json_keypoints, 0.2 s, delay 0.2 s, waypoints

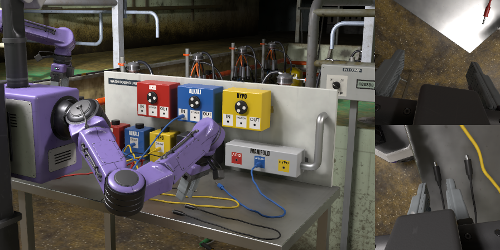R 265 -434 71, 4 39 -92, 99 -11 -1, 27. L 442 230 282, -6 13 -99, -91 -42 0, 94. Base. Camera -1001 -1210 610, 83 51 -22, 52 -86 0
{"right": {"points": [260.3, -480.7, 182.1, 241.2, -431.9, 71.5, 288.3, -437.1, 71.3]}, "left": {"points": [449.7, 215.2, 401.0, 390.7, 206.3, 282.3, 494.0, 254.6, 282.1]}, "base": [0.0, 0.0, 0.000]}

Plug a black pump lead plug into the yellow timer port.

{"right": {"points": [260.1, -481.1, 133.9, 242.6, -415.4, 32.2, 289.7, -420.0, 32.2]}, "left": {"points": [449.6, 214.6, 401.0, 391.0, 205.7, 282.1, 493.9, 254.6, 282.3]}, "base": [0.3, 0.0, 0.001]}
